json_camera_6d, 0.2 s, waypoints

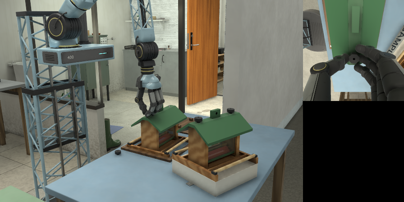R -13 45 1447, 3 97 25, 80 12 -58, 22, tips 0 -22 176, 30 13 176, 0 23 178, -30 13 176. Base. Camera 609, -3 -97 -25
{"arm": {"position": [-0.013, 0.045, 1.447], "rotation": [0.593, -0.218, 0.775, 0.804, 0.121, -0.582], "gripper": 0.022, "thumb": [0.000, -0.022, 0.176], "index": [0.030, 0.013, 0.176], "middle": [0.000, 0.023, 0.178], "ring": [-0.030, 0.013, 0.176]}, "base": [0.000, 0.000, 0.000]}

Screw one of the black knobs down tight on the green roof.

{"arm": {"position": [-0.012, 0.047, 1.447], "rotation": [0.922, -0.122, 0.368, 0.386, 0.210, -0.898], "gripper": 0.007, "thumb": [0.000, -0.013, 0.173], "index": [0.030, 0.014, 0.176], "middle": [0.000, 0.010, 0.175], "ring": [-0.030, 0.013, 0.176]}, "base": [0.000, 0.000, 0.000]}
